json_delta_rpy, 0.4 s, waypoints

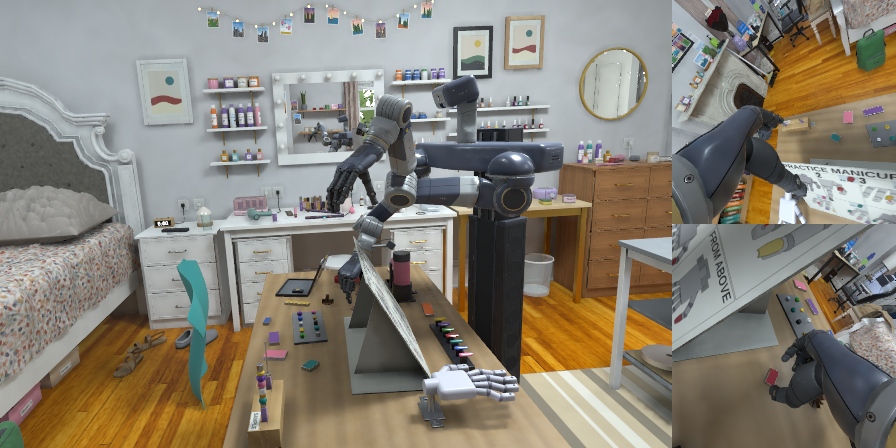R 389 -134 45, 0 0 -100, 95 30 0, 27, tips 15 18 124, 15 76 126, 6 44 75, -10 40 66, -21 39 59. L 569 167 417, 0 0 -100, -100 0 0, 96, tips 15 12 123, 21 -106 124, 4 -106 125, -13 -107 122, -28 -104 102. Base. Camera 1115 1052 595, -48 -85 -21, -87 50 -5

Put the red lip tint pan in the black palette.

{"right": {"position": {"x": -1.9, "y": -1.1, "z": -38.0}, "rotation": {"roll": 0.1, "pitch": 0.0, "yaw": 0.5}, "index": {"index_x": -0.1, "index_y": -0.2, "index_z": 0.2}, "middle": {"middle_x": -0.1, "middle_y": 0.8, "middle_z": -0.3}, "ring": {"ring_x": -0.1, "ring_y": 0.4, "ring_z": -0.2}, "little": {"little_x": 0.7, "little_y": 0.0, "little_z": 0.6}}, "left": {"position": {"x": -0.3, "y": 0.1, "z": 0.2}}, "base": {"forward": -0.1, "left": 0.1, "turn_left": 0.0}}
